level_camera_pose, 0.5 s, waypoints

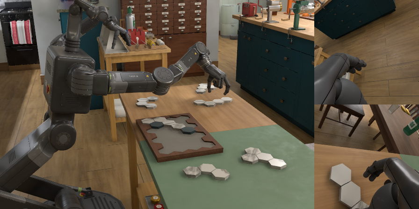R 281 574 1742, -1 100 0, 90 1 -43, 64, tips 15 7 125, 24 86 126, 6 87 125, -10 40 66, -21 39 60. L -226 428 2218, 0 100 -1, -79 0 -61, 96, tips 15 12 123, 21 -106 124, 4 -106 125, -13 -107 122, -28 -104 102. Base. Camera 640, -1 34 94, 100 3 0
R570644685499600500590501457064t500500500i500500500m500500500r500500500l500500500 L443607804500600499421500439096t500500500i500500500m500500500r500500500l500500500 B500500500

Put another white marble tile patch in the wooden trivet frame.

R572649687500600500588500453064l500500499 L443607804501600500420500440096
